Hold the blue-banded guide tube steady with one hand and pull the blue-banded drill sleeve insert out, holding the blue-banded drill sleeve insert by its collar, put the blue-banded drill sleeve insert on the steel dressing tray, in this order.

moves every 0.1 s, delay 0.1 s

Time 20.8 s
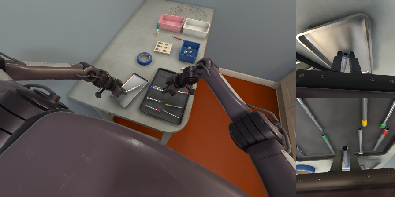C560 R524664357453586519462500407015e571587273 L466676362540589524449500586017e395566306

L500500498
hold
hold
L500500499500500500513
hold
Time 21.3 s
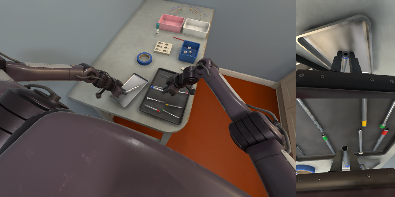C560 R524664357453586519462500407015e571587273 L466676362540588524449500586017e395566307

hold
hold
hold
hold
L500494498
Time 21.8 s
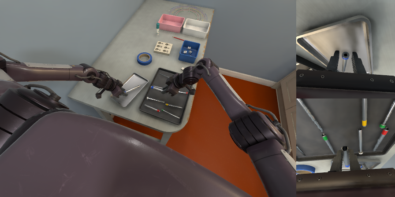C560 R524664357453586519462500407015e571587273 L466677362540588524448500586030e395566306

L501487498
L503477499500501500500
L507465500500504500500
L517464499500511500500
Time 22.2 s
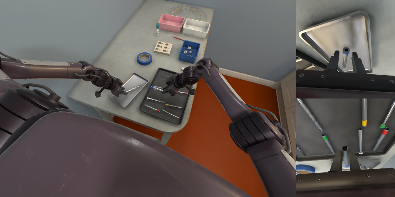C560 R524664357453586519462500407015e571587273 L467669362540588524450500586030e394560306

L531475499500520500500
L540486500500525500500e516533514
L543492500500526500500
L543493500500527500500
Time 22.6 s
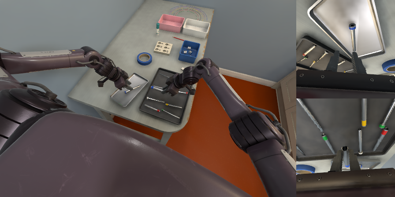C560 R524664357453586519462500407015e571588273 L479660363545588512474500597030e397566309

L543494499500527500500
L541494499501526501500
L539494499501525501500
L532494498500521500500
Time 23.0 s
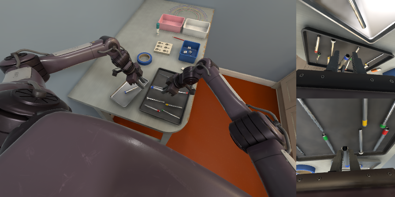C560 R524664357453586519462500407015e571588272 L500657363546589492520499598030e417582322

L522496498500515500500
L511497499500508500500
hold
L500499498
